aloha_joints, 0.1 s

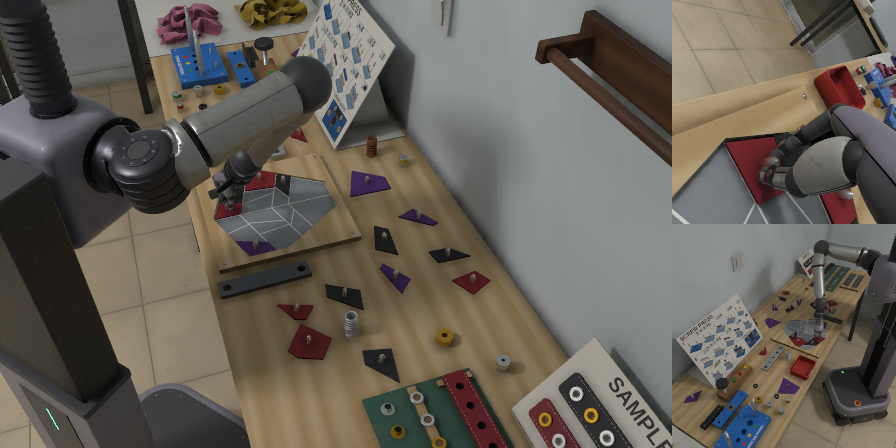R joints 105 24 31 115 4 11 -88, 381 2 20, -2 -2 -100, 36 93 -3, 2, tips 13 29 105, 13 49 106, 6 37 58, -8 35 51. Torso joints 827. Base. Camera -436 -805 1002, 62 39 -68, 53 -85 -1
[1.835, 0.418, 0.543, 2.007, 0.067, 0.198, -1.533, 0.02, 0.013, 0.029, 0.105, 0.013, 0.049, 0.106, 0.006, 0.037, 0.058, -0.008, 0.035, 0.051, 0.827, 0.000, 0.000, 0.000]

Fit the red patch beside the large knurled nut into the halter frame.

[1.824, 0.410, 0.549, 2.001, 0.067, 0.205, -1.531, 0.00, 0.014, 0.034, 0.104, 0.014, 0.044, 0.105, 0.006, 0.037, 0.058, -0.008, 0.035, 0.051, 0.827, 0.000, 0.000, 0.000]
